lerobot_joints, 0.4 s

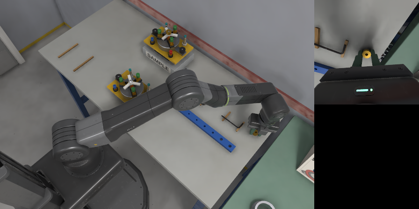R joints 32 74 32 0 74 -63, 646 -446 14, 0 1 -100, 51 -86 -1, 25. Torso joints 487. Base. Camera 34 -464 1068, 35 35 -87, 69 -72 -1
{"j1.pos": 32.2, "j2.pos": 73.8, "j3.pos": 31.9, "j4.pos": 0.3, "j5.pos": 74.3, "j6.pos": -62.7, "grip.pos": 23, "t1.pos": 487.1, "forward.pos": 0.0, "left.pos": 0.0, "turn_left.pos": 0.0}

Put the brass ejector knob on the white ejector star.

{"j1.pos": 30.3, "j2.pos": 65.3, "j3.pos": 42.2, "j4.pos": 0.3, "j5.pos": 72.5, "j6.pos": -67.0, "grip.pos": 0, "t1.pos": 487.1, "forward.pos": -0.1, "left.pos": 0.0, "turn_left.pos": 0.0}
